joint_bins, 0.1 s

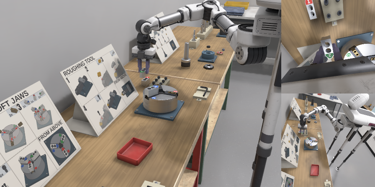R joints 52 110 -97 103 -72 79 137, 739 -1 133, 1 0 -100, -100 -3 -1, 28. Torso joints 635. Base. Camera 165 1300 688, 37 -82 -43, -91 -41 -1

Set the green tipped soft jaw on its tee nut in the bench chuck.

130 122 138 141 124 135 122 0 128 128 128 128
